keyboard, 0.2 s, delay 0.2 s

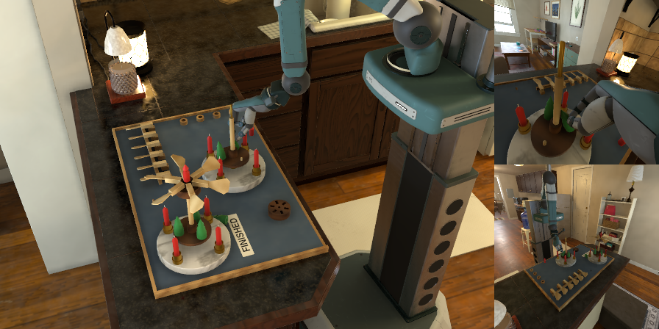R -46 978 1278, -32 87 -38, -79 -3 61, 0, tips 15 40 122, 17 51 124, 7 45 63. Base. Camera 2008, -1 65 76, 100 1 0

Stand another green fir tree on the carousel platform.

> thumb 0 5 -1 index 1 -5 -1 middle 0 0 -3
